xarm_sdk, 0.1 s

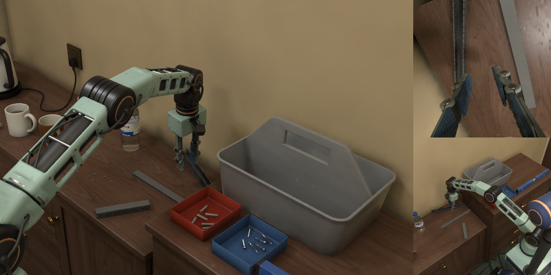R 713 184 90, 10 7 -99, -99 8 -9, 38. Camera -204 -720 922, 64 58 -50, 69 -73 4
arm.set_servo_cartesian([713.1, 184.4, 90.4, -174.7, 4.4, -93.9])
arm.set_gripper_position(235)

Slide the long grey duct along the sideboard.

arm.set_servo_cartesian([750.0, 180.3, 83.3, -172.3, 5.5, -105.2])
